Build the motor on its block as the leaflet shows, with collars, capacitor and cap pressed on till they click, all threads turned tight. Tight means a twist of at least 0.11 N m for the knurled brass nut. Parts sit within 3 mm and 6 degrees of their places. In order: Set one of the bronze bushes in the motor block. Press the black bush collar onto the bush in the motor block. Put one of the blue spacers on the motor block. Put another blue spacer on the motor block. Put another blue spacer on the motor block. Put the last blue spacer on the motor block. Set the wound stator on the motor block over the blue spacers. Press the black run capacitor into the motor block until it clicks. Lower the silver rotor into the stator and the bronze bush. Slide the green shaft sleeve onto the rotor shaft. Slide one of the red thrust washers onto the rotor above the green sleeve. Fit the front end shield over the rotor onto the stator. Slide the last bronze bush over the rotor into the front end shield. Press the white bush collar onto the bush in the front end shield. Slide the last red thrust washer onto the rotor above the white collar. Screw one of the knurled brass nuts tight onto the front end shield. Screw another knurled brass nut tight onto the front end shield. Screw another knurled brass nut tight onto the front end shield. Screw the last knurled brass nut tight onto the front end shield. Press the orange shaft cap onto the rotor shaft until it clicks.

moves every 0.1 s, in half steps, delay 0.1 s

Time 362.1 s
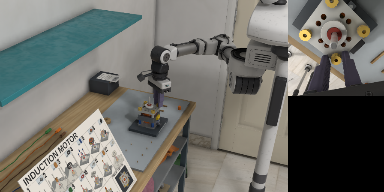C527 R522703620500600500430500572021e596652671

R500500500500378500500e498510500
R500500500500378500500
R500500502502380502500e502506500
R500500500502380502500
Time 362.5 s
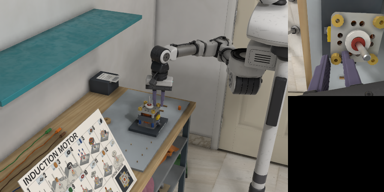C527 R522703620500600500400500491021e595655671

R500500500500380500500
R500500500500378500500e500508500
R500500500500378500500
R500500500502380502500
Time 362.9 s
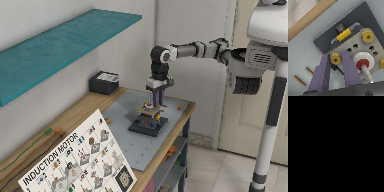C527 R522703620500600500444500417021e595657671

R500500500500380502500e498508498
R500500500500380500500
R500500500502388500488
R500500500500428500500e500502500
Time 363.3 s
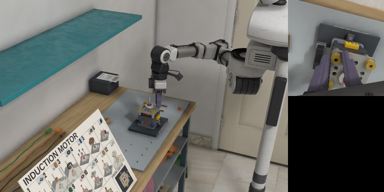C527 R522703620500600500526500403021e595659671

R500500500500472500500
hold
hold
hold
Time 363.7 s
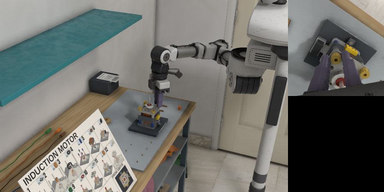C527 R522703620500600500538500407016e595659671

hold
hold
R500500500500508500500
R500500500500548500500
R500500500500594500500e500496500
